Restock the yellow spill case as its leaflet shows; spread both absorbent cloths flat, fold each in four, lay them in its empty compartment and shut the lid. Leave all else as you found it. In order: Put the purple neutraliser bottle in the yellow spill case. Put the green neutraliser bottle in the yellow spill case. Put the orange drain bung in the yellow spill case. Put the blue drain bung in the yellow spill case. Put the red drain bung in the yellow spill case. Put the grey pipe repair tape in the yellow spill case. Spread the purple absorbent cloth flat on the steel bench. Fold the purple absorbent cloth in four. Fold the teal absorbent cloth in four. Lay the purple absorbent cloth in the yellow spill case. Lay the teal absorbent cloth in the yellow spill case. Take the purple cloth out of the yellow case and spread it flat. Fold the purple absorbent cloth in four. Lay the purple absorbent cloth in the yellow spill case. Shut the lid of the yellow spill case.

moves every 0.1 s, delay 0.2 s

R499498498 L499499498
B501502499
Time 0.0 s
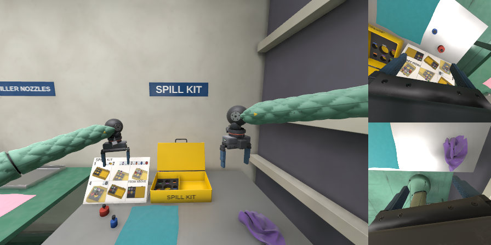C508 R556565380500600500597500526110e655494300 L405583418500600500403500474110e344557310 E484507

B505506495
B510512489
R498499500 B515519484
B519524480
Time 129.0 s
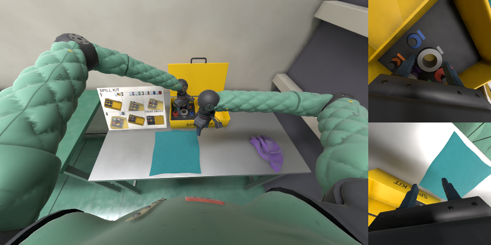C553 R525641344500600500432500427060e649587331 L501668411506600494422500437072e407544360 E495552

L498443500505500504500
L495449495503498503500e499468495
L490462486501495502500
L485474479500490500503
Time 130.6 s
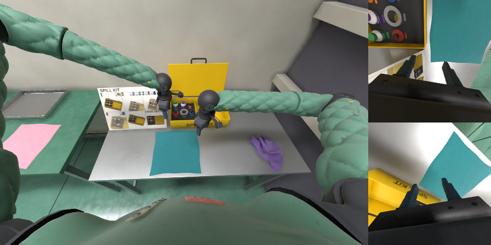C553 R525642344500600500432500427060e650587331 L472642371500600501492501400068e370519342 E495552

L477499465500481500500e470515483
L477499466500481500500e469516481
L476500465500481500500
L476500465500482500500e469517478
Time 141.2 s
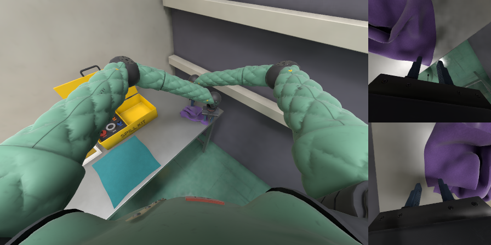C553 R520686440499600498473498404042e603573362 L545686393498600500598502481038e441568362 E495552

R500506499 L499506499
hold
hold
R499502497500500499492 L497501500500500500492
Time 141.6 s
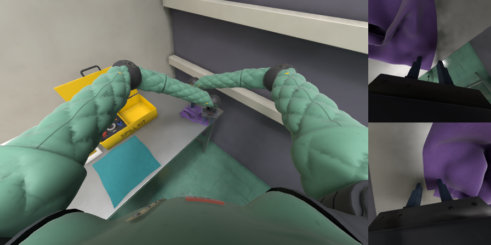C553 R520689441499600498473498404038e602576363 L546689394498600501598502480038e441570363 E495552

R499501496500500499485 L496501500500500500485
R498501495500500500500 L495500500500500500500
R498501494499500500480 L495500499500500500492
R498501494 L494500500
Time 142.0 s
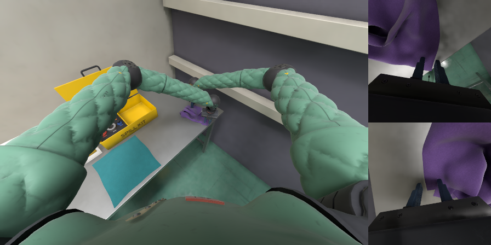C553 R520689440499600498473497404023e602575363 L545689394497600501598503480024e441570363 E495552

R498501494500500500494 L494501500500500500493
R499501493 L494500500
R499501494500500499495 L494501499500500500495
R498501494 L494501499
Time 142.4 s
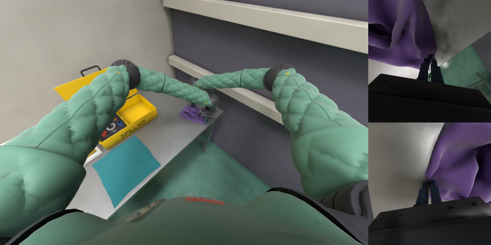C553 R519689438498600497473497404008e603575362 L543689395497600501598503480007e440569363 E495552

R498501494 L495500499
L496500499
hold
R500501498500500500500
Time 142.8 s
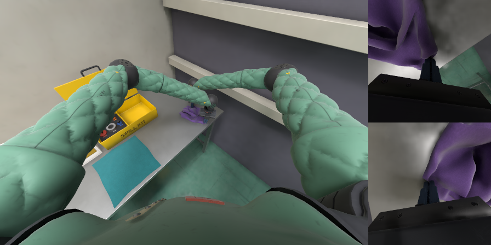C553 R519689437499600497473497404002e603575362 L541689395497600501598503480003e438569363 E495552

hold
hold
R499486499501501500500e493496504 L498485499
R498469501501502499500e496487504 L497468498
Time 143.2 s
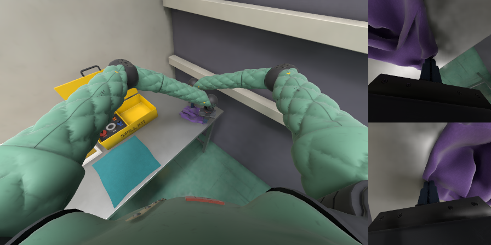C553 R519689436499600497473497404002e604575362 L541689394497600500598503480003e438569363 E495552

R497453503501502499500e501481502 L497453498500501499500
R497446503501503500500e501480502 L496447497e488472502
R496442504501504500500e500479502 L495443497500501499500e487471502
R496444505500505499500e496479503 L493444498500501499500e486473501
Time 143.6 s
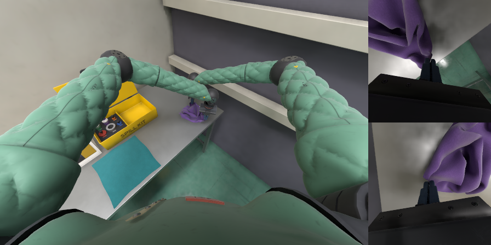C553 R518669438499600499469499405002e607564362 L540669394498600501598502479003e433557363 E495552

R495447508500508499500e492480504 L488447499499502499500e484477499
R493447511500511500500 L483447502499503499500e479475497
R492449513501515499500 L477450504499504499500e476478496
R491452515501518499500 L473452504499505500500
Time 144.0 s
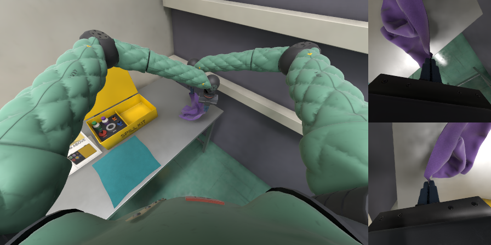C553 R516648442499600499457499410002e608553363 L534647395500600501597500476003e424542363 E495552

R490453517500520500500 L468454505500506500500
R490458517500522500500 L466458506500507500500
R490460519500524500500 L463460508500507500500
R489462520500526500500 L460463508499507500500
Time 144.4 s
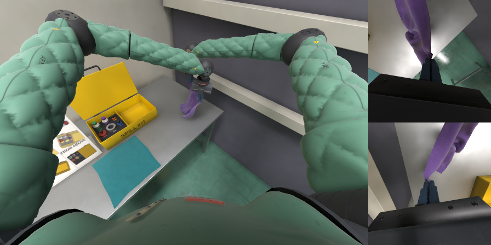C553 R513629450500600500431500428002e604544364 L521629398500600501594500466003e410531359 E495552

R488466521500527499500 L458466510500508500500
R488470520501528499500 L456470512500508500500
R488474519501529500500 L454474514500508501500
R488478517501529500500e465498508 L454479516500508500500e473499489
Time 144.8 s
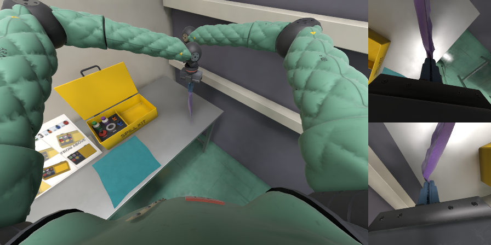C553 R509617458500600500410500456002e595539366 L506617402500600501590500457003e394525354 E495552

R487485515500529500500e462501508 L455485517500509500500e475502490
R488489514500529500500 L454489519500509500500e477506491
R489495512500529500500 L455496520500508501500
R489499512501530499500 L454500523500508501500
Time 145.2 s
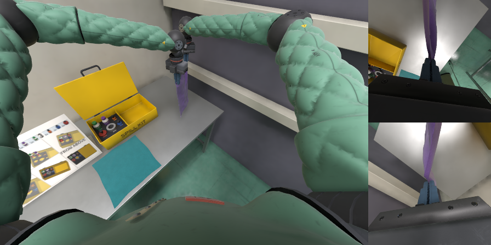C553 R504611465500600500400499497002e586535368 L487610410500600500584500446003e381523348 E495552

R489504510501530499500 L454504523500509500500
R488506509500529500500 L455506523500509500500
R489507509500529500500 L456507524500508500500
R489507508501528500500 L457508523500508501500
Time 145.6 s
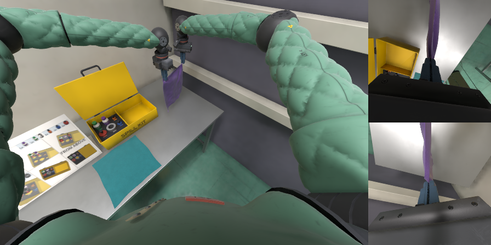C553 R499613471500600500411500545002e578537370 L466612422500600500576500435003e371527343 E495552

R492507507501524500500 L463507520501507501500e496514500
R495504505501519500500 L472504515501505500500e500510502
R500501503501511500500 L485501508500503500500
L495499501500501501500
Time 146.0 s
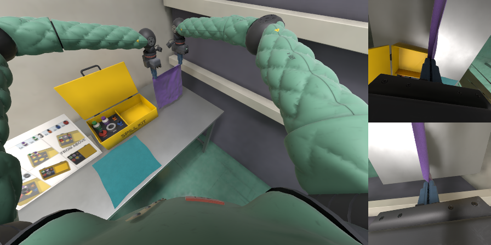C553 R495616474500600500428500570002e571539371 L453615430501600500570500429003e366530340 E495552

hold
L501498497
R503498500
hold
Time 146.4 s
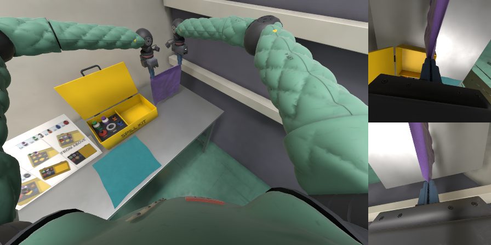C553 R495616474500600500431500572002e570539371 L451615431501600501569500428003e365530340 E495552

hold
hold
hold
hold
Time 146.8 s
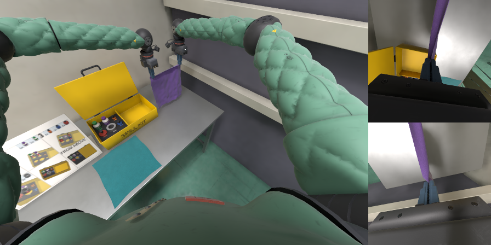C553 R495616474500600500430500572002e570539371 L451616431501600501569500428003e366530340 E495552

hold
hold
hold
hold
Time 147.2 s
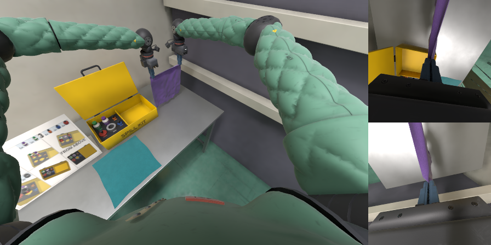C553 R495616474500600500431500572002e570539371 L451616431501600501569500428003e365530340 E495552

hold
hold
hold
R510510494 L508511491
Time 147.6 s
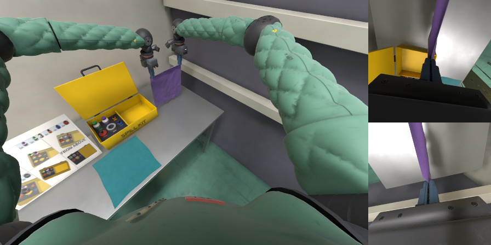C553 R495616474500600500430500572002e570539371 L451616431501600501569500428003e365530340 E495552

R517523487 L515524484
R525532480500500500500 L523533477
R530534475 L528534472
R534536471 L531536468
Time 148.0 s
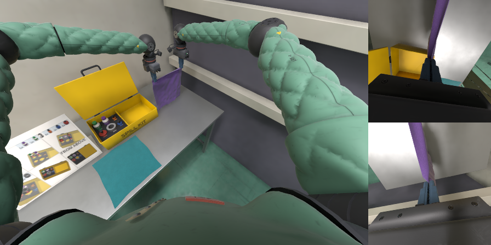C553 R501626468500600500431500572002e578542370 L458626425500600501569500428003e367534341 E495552

R533534471e527517496 L531535467
R533534470e527515495 L531536466e517520512
R532532470 L530534467e521517514
R534533469 L531534466e523520515
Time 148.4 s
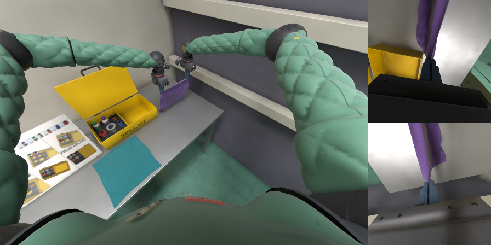C553 R513641455500600500431500572002e595544367 L469641412500600501569500428003e370540344 E495552

R534534470 L531534466
R534534470 L532534466
R534534469 L532534465
R533532469 L531533466
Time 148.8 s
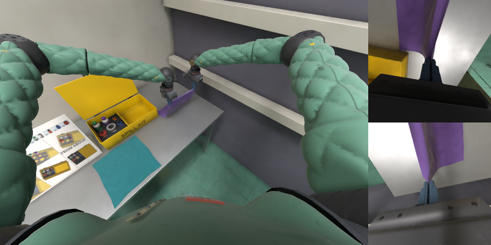C553 R524655444499600500431500572002e610549362 L480654401500600501569500428003e377547349 E495552

R533532468 L531533465
R533531468 L530532466e528525512
R533530468 L531531465e530523512
R530525472 L529527467
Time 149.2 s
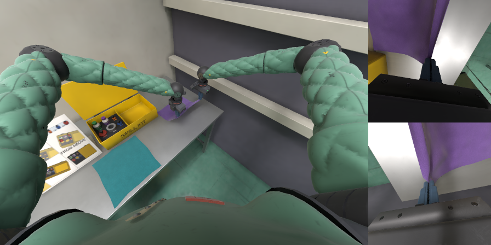C553 R537669430499600500431500572002e623554356 L493668388500600501569501428003e386555353 E495552

R528524473 L526525469
R522518479e511511493 L520518476
R519515482e506508496 L517516478
R517512484 L515513481
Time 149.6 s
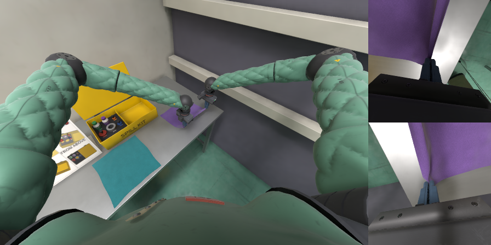C553 R548680418499600500431500572002e631557350 L504679376500600501569501428003e394562357 E495552

R515510486 L513512482
R510506490 L509508487
R505501497
hold
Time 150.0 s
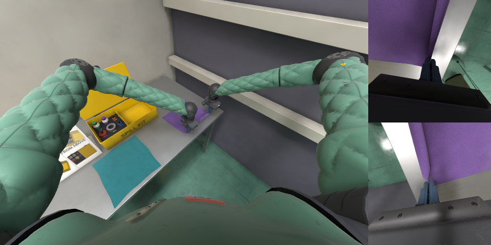C553 R553684414499600500431500572002e636558347 L509684371500600501569501428003e399567358 E495552

hold
hold
R501497500501500499530 L499499496499500500530
hold
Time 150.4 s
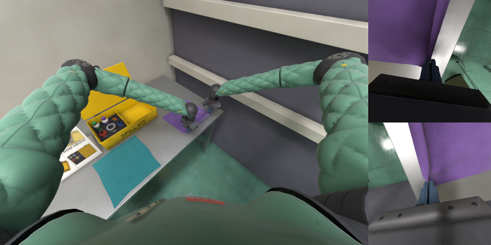C553 R553684414499600500431500572002e636558347 L509684371500600501569500428003e400567358 E495552

hold
R500498499500499500500
R499496499 L500496499
R499486499 L499486499
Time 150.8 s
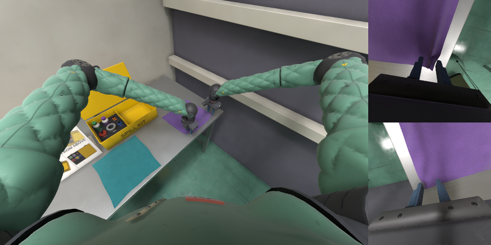C553 R553684414500600500431500572032e636558347 L509684371500600500569500428033e399567358 E495552

R498474500500500500504 L498474500500500500504
R493465505 L493465504
R486464511500500500509 L486464511500500500505e489478498
R477473522e475495517 L476474520e483484495
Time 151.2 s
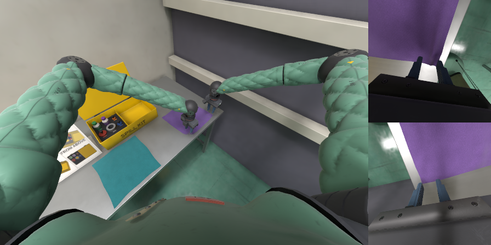C553 R551674416499600500431500572041e637554346 L507673372500600500569500428042e396561357 E495552

R472487529500500500504e464503523 L469487526500500500504e480493493
R468494533 L465495530
R470498531 L467498529
R474498526 L472498525
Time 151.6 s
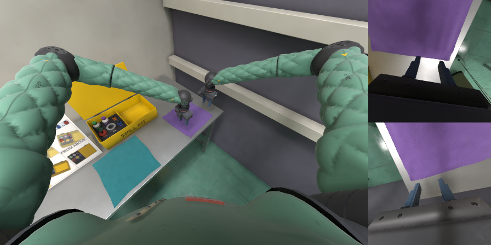C553 R541668429500600500431500572045e627552353 L495668384500600500569500428046e388555355 E495552

R481498519 L479498517
R489497510 L489498508
R496497502
hold
